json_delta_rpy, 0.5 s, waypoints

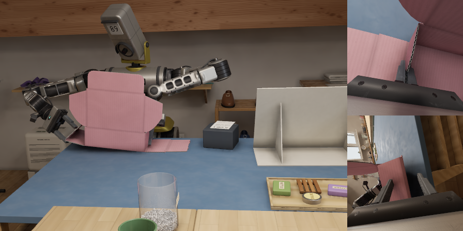R 463 -190 58, 36 77 -53, 1 -57 -82, 64. L 454 134 20, 46 -9 -88, 2 -99 11, 2. Base. Camera 2056 504 537, -96 -16 -24, -15 99 -4

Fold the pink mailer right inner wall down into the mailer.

{"right": {"position": {"x": -1.3, "y": 31.4, "z": 5.2}, "rotation": {"roll": -0.1, "pitch": 0.1, "yaw": 0.0}}, "left": {"position": {"x": -0.9, "y": -0.7, "z": -6.9}, "rotation": {"roll": 6.2, "pitch": 0.4, "yaw": 0.2}, "grip": 0.00}, "base": {"forward": 0.1, "left": -0.1, "turn_left": 0.0}}
